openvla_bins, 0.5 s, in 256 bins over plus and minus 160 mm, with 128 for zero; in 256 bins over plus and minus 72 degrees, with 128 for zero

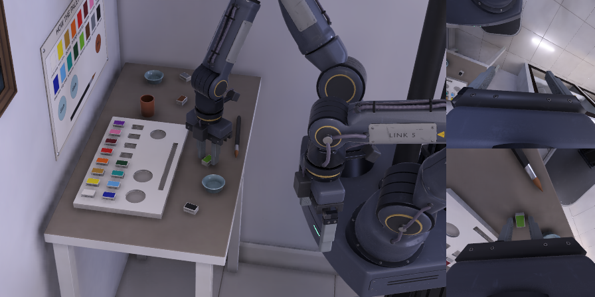R -37 19 1877, -3 78 62, 79 40 -47, 32. L 167 133 1348, -3 78 62, 20 62 -76, 110. Base. Camera 1209, 3 -78 -62

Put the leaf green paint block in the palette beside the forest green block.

128 129 130 128 128 128 0 128 128 128 128 128 128 255 128 128 128
